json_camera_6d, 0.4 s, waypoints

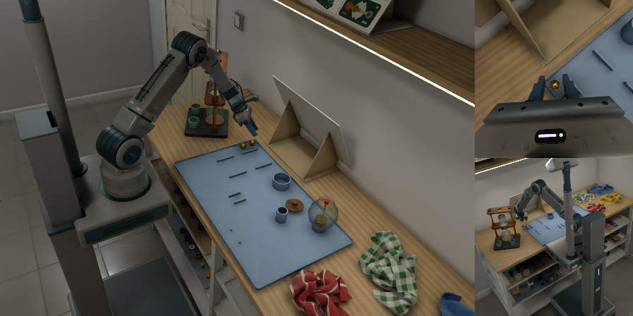R 76 -120 1650, 50 71 49, -11 62 -78, 35. Base. Camera 1024, 7 -78 -63
{"arm": {"position": [0.076, -0.120, 1.650], "rotation": [0.858, -0.335, -0.389, -0.113, 0.616, -0.780], "gripper": 0.035}, "base": [0.000, 0.000, 0.000]}

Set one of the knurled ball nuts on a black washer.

{"arm": {"position": [0.072, -0.075, 1.687], "rotation": [0.854, -0.332, -0.401, -0.124, 0.618, -0.776], "gripper": 0.035}, "base": [0.000, 0.000, 0.000]}
